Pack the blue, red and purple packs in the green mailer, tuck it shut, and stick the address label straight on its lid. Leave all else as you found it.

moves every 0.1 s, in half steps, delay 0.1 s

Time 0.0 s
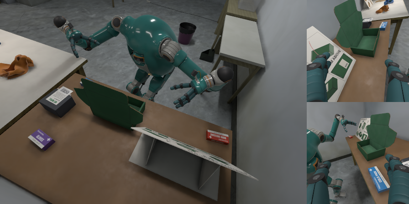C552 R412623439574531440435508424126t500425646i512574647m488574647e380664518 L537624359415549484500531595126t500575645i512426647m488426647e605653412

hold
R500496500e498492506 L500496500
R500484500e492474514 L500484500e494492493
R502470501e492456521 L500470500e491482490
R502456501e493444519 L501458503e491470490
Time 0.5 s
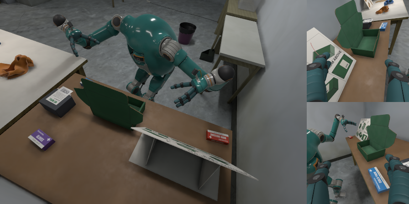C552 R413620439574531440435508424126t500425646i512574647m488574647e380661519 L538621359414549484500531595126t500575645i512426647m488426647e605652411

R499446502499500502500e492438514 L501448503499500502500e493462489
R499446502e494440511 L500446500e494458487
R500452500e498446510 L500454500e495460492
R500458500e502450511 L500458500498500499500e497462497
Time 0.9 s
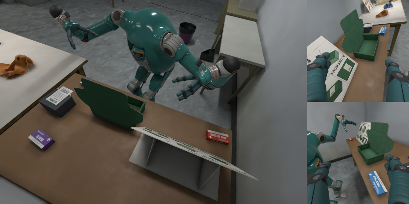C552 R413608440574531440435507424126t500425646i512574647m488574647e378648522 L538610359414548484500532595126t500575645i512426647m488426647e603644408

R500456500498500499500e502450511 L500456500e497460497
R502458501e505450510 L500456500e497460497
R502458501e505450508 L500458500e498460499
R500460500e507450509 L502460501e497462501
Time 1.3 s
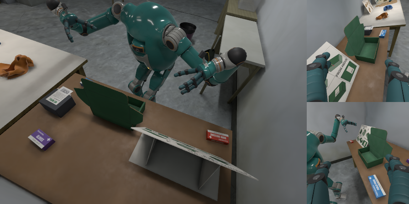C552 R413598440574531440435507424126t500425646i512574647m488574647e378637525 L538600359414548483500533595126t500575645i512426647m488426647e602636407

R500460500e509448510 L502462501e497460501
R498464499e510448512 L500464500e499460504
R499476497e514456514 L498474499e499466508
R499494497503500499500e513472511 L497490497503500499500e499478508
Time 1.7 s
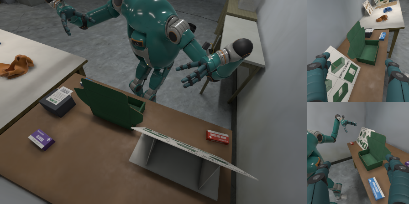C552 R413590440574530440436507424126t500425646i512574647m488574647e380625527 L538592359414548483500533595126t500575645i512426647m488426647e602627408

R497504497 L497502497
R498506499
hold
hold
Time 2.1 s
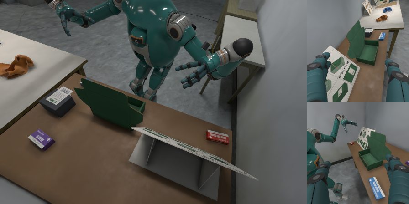C552 R412591439574531441436509424126t500425646i512574647m488574647e382622528 L537592359414549484500531595126t500575645i512426647m488426647e602624409

hold
hold
L498500499503500499500
L494502500
L487504501506500500500
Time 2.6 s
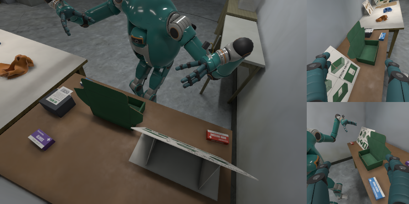C552 R412591440574531440436508424126t500425646i512574647m488574647e382622529 L537592359415550484500531595126t500575645i512426647m488426647e602624408

L478506502508502501500e487504489
L471506502510502502500e481506482
L468508501513502500500e483504483
L463510503515502499500e482500480
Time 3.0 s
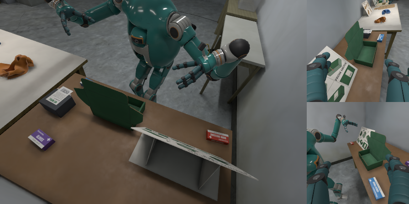C552 R412590440574531440436508424126t500425646i512574647m488574647e382622529 L533593359414550488501525597126t500575645i512426647m488426647e600625406

L456510505518504498500e478500479
L450514507520504497500e475502476
L445514509520504497500e471502474
L440514512523504496500e467502473
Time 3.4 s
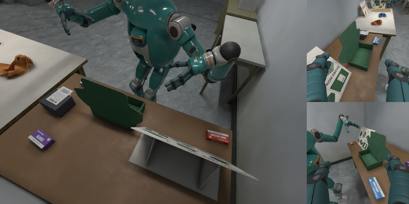C552 R412590440574531440436508424126t500425646i512574647m488574647e382622528 L523596360415552497504512599126t500575645i512426647m488426647e595625402

L436512517524504494500e466498472
L433516520524502492500e464498471
L431514523525502490500e463496469
L431514525526502486500e459492467
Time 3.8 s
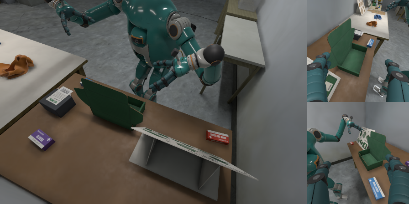C552 R412590440574531440436508424126t500425646i512574647m488574647e382622529 L509599364417556509506493600126t500575645i512426647m488426647e587624395

L429514529527502485500e457488467
L427516535525502484500e454486468
L428518537524500481500e453486467
L431516540524498477500e452480469
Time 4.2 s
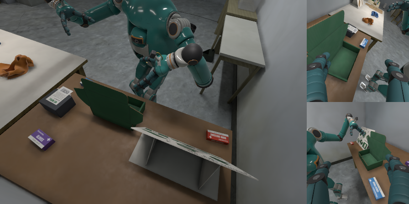C552 R412590440574531440436508424126t500425646i512574647m488574647e382622528 L493603371425562523506472596126t500575645i512426647m488426647e578622388

L436518544523498474500e450478468
L440516546519496473500e451474471
L442522547518494470500e450472473
L446520546514490469500e452466473
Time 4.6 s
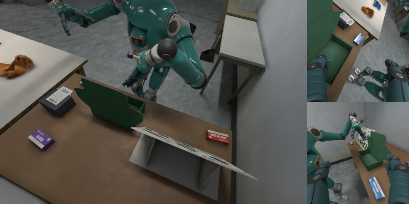C552 R412591440574531441436508424126t500425646i512574647m488574647e382622528 L478608381437571533497456590126t500575645i512426647m488426647e567617381

L453524544512488468500e453466476
L460524545510486467500e455462479
L467526541506484466500e456458481
L473528537503482465500e458456482
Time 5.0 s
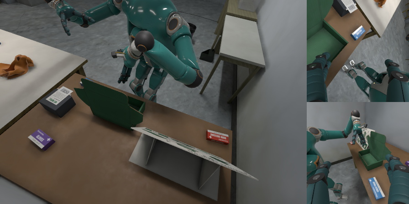C552 R412590440574531440436508424126t500425646i512574647m488574647e382622528 L468613391453581535477450584126t500575645i512426647m488426647e556609375

L480528531501478464500e461452485
L486528527498474465500e464450488
L492528521494472466500e465450491
L497530514491472467500e467450492
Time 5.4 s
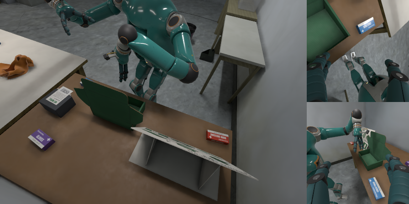C552 R412590440574531440436508424126t500425646i512574647m488574647e382622528 L463619398472591530451460577126t500575645i512426647m488426647e547598372

L502528507489470468500e471448493
L506528502487468472500e475448497
R500498500 L510524495485466473500e478446500
L517522489482464474500e480448501
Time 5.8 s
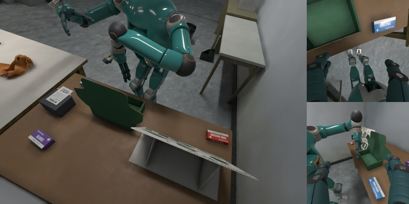C552 R412590440574531440436508424126t500425646i512574647m488574647e382622528 L464626400490598517427481565126t500575645i512426647m488426647e540587371

L520520486481464476500e484450503
L522516481480464480500e488450504
L524512475479464481500e489450507
L527512474478464483500e491454507
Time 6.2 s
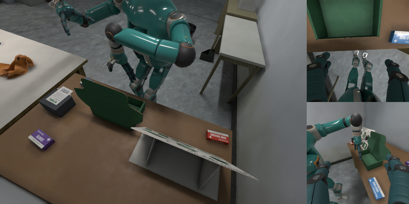C552 R412590440574531440436508424126t500425646i512574647m488574647e382622528 L469631396505600502410504543126t500575645i512426647m488426647e536576371

L526506471478464485500e493454508
L528504470477464487500e493462508
L531502469476466489500e499462508
L531500469478468490500e498460510
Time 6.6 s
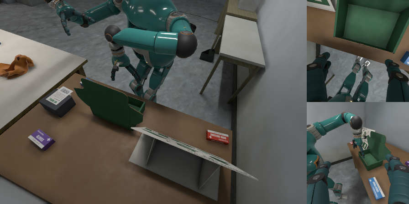C552 R412590440574531440436508424126t500425646i512574647m488574647e382622528 L475633389518598489403519514126t500575645i512426647m488426647e535566373

L528498470479470492500e498464510
L528496472479472494500e504470508
L529494475481474495500e501474509
L529494475482474496500e503470510
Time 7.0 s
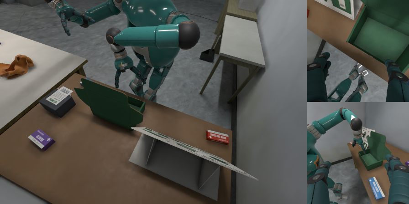C552 R412590440574531440436508424126t500425646i512574647m488574647e382622528 L482632382527594479404525487126t500575645i512426647m488426647e535558375

L524494475484476496500e502474507
L522496481486480497500e502484505
L519492484486484497500e502482505
Re502498501 L518494486488486498500e502482507
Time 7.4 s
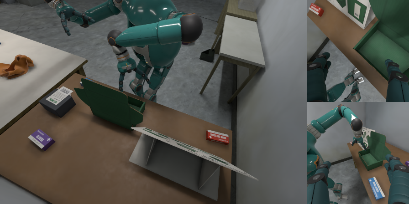C552 R412590440574531440436508424126t500425646i512574647m488574647e382622529 L488631377534590473409525467126t500575645i512426647m488426647e536553377

L516498487492488499500e504486506
L511496489494490500500e500492504
L507496494494494500500e501494503
L505496498496496499500
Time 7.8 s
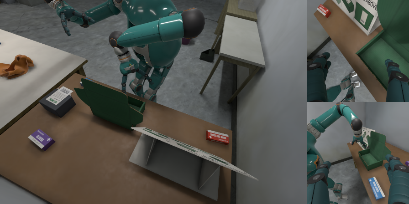C552 R412591439574531440436508424126t500425646i512574647m488574647e382622528 L491630374538588471413523457126t500575645i512426647m488426647e537550378

hold
hold
hold
hold
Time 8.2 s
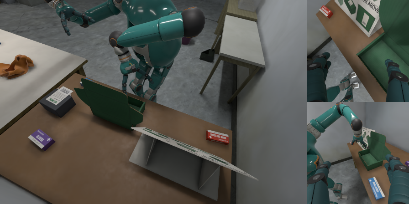C552 R412590440574531440436508424126t500425646i512574647m488574647e382622528 L492630374539587470414523455126t500575645i512426647m488426647e537550378

R503500499
R508502496499498502500
R517506496497494507500
R526510493497488514500e495488490
R536514490496484516500e494482487
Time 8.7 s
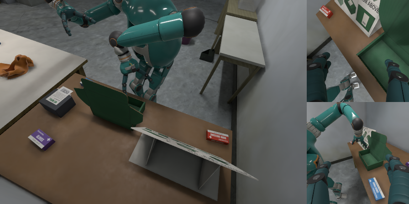C552 R414591439575532442437506423126t500425646i512574647m488574647e382622527 L492629374539587470414523455126t500575645i512426647m488426647e537550378

R542520490495482519500e493482485
R550524491492478522500e494482481
R556530493490472526500e494478476
R562534495491468531500e493472472
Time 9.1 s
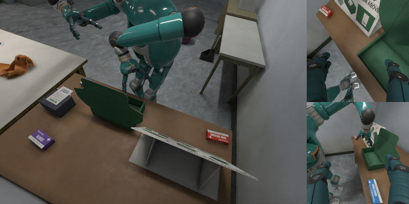C552 R424596437577541451449494414126t500425646i512574647m488574647e381618524 L492630374539587470414523455126t500575645i512426647m488426647e537550378

R565542499490464533500e494470470
R565546503487462534500e494466470
R564552511487458534500e494464470
R559556518489454534500e495460468
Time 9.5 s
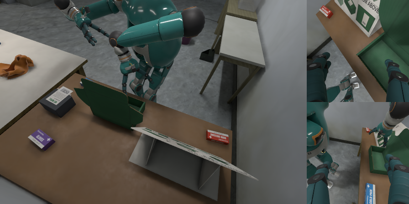C552 R438605437576557468478477405126t500425646i512574647m488574647e379611517 L492629374539587470414523455126t500575645i512426647m488426647e537550378

R555560525489450534500e496456466
R547564533490446533500e497456469
R536568539491444531500e498454471
R526568544492444531500e500450472
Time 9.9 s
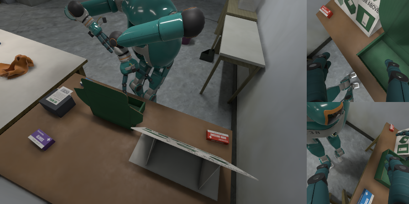C552 R450619443567574491522469408126t500425646i512574647m488574647e379602510 L492630374539587470414523455126t500575645i512426647m488426647e537550378

R517568551495444530500e502450473
R506566558498442527500e503448475
R492564561500442523500e506448479
R481556561503444520500e504448482
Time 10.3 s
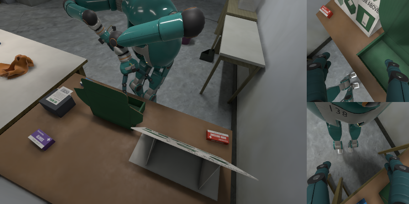C552 R454634455548587513566475429126t500425646i512574647m488574647e379591504 L492630374539587470414523455126t500575645i512426647m488426647e537550378

R474550563506446517500e506448483
R467544565509448516500e508450484
R461536564511450515500e509452486
R459530564513454511500e508456490
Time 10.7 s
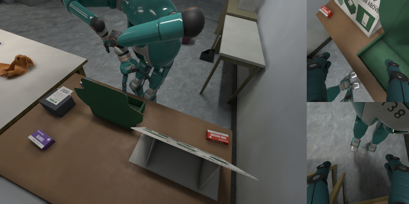C552 R448646469525591533592488462126t500425646i512574647m488574647e380580501 L492629374539587470414523455126t500575645i512426647m488426647e537550378

R456524560514458509500e509456493
R455518558514462508500e508458495
R456510554515466506500e511460493
R460506549516472504500e508468496
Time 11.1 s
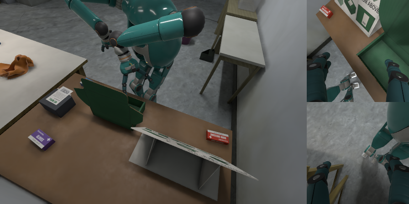C552 R438652483506588547600497493126t500425646i512574647m488574647e382570500 L492629374539587470414523455126t500575645i512426647m488426647e537550378

R462500543514476503500e509470499
R466500539512480502500e509474499
R473498533512484502500e508478496
R479498526510486502500e506484496
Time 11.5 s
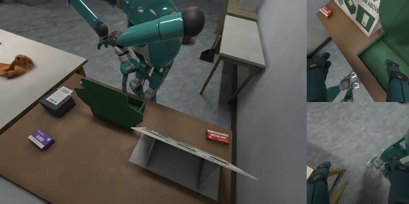C552 R429652494494583556599499512126t500425646i512574647m488574647e383563500 L492629374539587470414523455126t500575645i512426647m488426647e537549378

R484498520506490500500e504488500
R489498513504494501500e502492501
R495498507502498501500e503496499
R499500502
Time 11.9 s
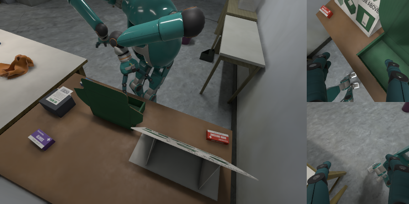C552 R425652498489580560598499520126t500425646i512574647m488574647e384560500 L492629374539587470414523455126t500575645i512426647m488426647e537550378

hold
hold
hold
B502500505
B507500515
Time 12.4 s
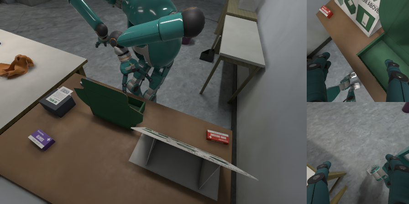C552 R425652499489579560598499520126t500425646i512574647m488574647e384560500 L492629374539587470414523455126t500575645i512426647m488426647e537550378

B513500528
B518500539
B522500548
B525500557
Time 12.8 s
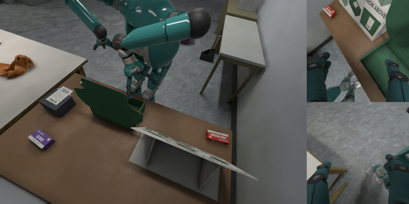C552 R422652489484579559596499528126t500425646i512574647m488574647e381560486 L499629369541587473418523448126t500575645i512426647m488426647e543550377

B528500564
B531500570
B533501574
B534501575
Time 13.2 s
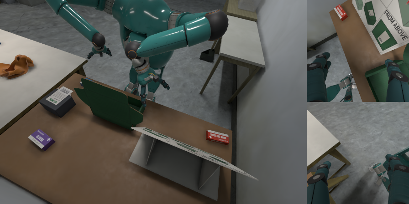C552 R419652463473579555589499546126t500425646i512574647m488574647e379560453 L517629361546587481429523433126t500575645i512426647m488426647e559550377

B533501575
B532501573
B531501570
B529501564
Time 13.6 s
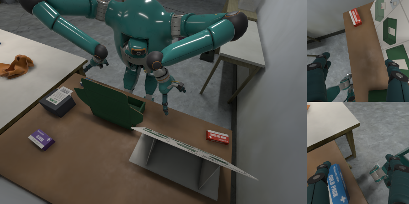C552 R421652432461579547576498565126t500425646i512574647m488574647e385560413 L540630355549587492447523419126t500575645i512426647m488426647e578550380

B525500556
B521500547
B517500538
B512500527
